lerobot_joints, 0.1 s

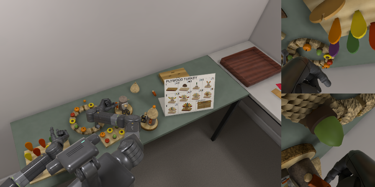R joints 40 44 -58 70 -9 -95 -3, 452 -569 99, -42 -91 -4, 81 -35 -48, 3, tips 15 34 124, 15 60 125, 7 45 63, -10 42 56, -22 41 51. L joints 66 13 -89 104 15 -59 -78, 498 -126 220, 95 -31 0, 16 48 87, 17, tips 15 -25 124, 15 -69 126, 6 -44 74, -9 -40 66, -22 -39 60. Torso joints 387. Base. Camera -268 131 1374, 39 -53 -75, -75 -65 7
{"right_j1.pos": 40.4, "right_j2.pos": 44.2, "right_j3.pos": -57.9, "right_j4.pos": 69.9, "right_j5.pos": -9.1, "right_j6.pos": -94.6, "right_j7.pos": -2.8, "right_grip.pos": 4, "right_thumb_x.pos": 15.1, "right_thumb_y.pos": 34.3, "right_thumb_z.pos": 124.2, "right_index_x.pos": 15.5, "right_index_y.pos": 60.2, "right_index_z.pos": 125.4, "right_middle_x.pos": 6.8, "right_middle_y.pos": 45.3, "right_middle_z.pos": 63.0, "right_ring_x.pos": -10.3, "right_ring_y.pos": 41.9, "right_ring_z.pos": 56.4, "right_little_x.pos": -21.7, "right_little_y.pos": 41.1, "right_little_z.pos": 51.4, "left_j1.pos": 66.5, "left_j2.pos": 12.7, "left_j3.pos": -88.7, "left_j4.pos": 103.8, "left_j5.pos": 15.3, "left_j6.pos": -59.2, "left_j7.pos": -77.6, "left_grip.pos": 18, "left_thumb_x.pos": 15.2, "left_thumb_y.pos": -24.6, "left_thumb_z.pos": 124.2, "left_index_x.pos": 15.0, "left_index_y.pos": -69.5, "left_index_z.pos": 125.7, "left_middle_x.pos": 6.2, "left_middle_y.pos": -43.7, "left_middle_z.pos": 74.1, "left_ring_x.pos": -9.5, "left_ring_y.pos": -40.3, "left_ring_z.pos": 65.9, "left_little_x.pos": -21.6, "left_little_y.pos": -38.8, "left_little_z.pos": 59.7, "t1.pos": 386.8, "forward.pos": 0.0, "left.pos": 0.0, "turn_left.pos": 0.0}

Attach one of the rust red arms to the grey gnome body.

{"right_j1.pos": 40.4, "right_j2.pos": 44.5, "right_j3.pos": -57.9, "right_j4.pos": 69.9, "right_j5.pos": -8.8, "right_j6.pos": -94.6, "right_j7.pos": -3.3, "right_grip.pos": 0, "right_thumb_x.pos": 17.0, "right_thumb_y.pos": 53.9, "right_thumb_z.pos": 117.0, "right_index_x.pos": 18.6, "right_index_y.pos": 41.0, "right_index_z.pos": 117.6, "right_middle_x.pos": 6.7, "right_middle_y.pos": 44.8, "right_middle_z.pos": 63.0, "right_ring_x.pos": -10.5, "right_ring_y.pos": 42.2, "right_ring_z.pos": 56.3, "right_little_x.pos": -21.3, "right_little_y.pos": 41.1, "right_little_z.pos": 51.2, "left_j1.pos": 66.5, "left_j2.pos": 12.7, "left_j3.pos": -88.7, "left_j4.pos": 103.7, "left_j5.pos": 15.3, "left_j6.pos": -59.2, "left_j7.pos": -77.6, "left_grip.pos": 18, "left_thumb_x.pos": 15.6, "left_thumb_y.pos": -24.6, "left_thumb_z.pos": 123.9, "left_index_x.pos": 14.5, "left_index_y.pos": -70.1, "left_index_z.pos": 125.8, "left_middle_x.pos": 6.1, "left_middle_y.pos": -43.7, "left_middle_z.pos": 73.4, "left_ring_x.pos": -9.5, "left_ring_y.pos": -40.3, "left_ring_z.pos": 66.0, "left_little_x.pos": -21.5, "left_little_y.pos": -38.7, "left_little_z.pos": 59.7, "t1.pos": 386.7, "forward.pos": 0.0, "left.pos": -0.1, "turn_left.pos": 0.0}
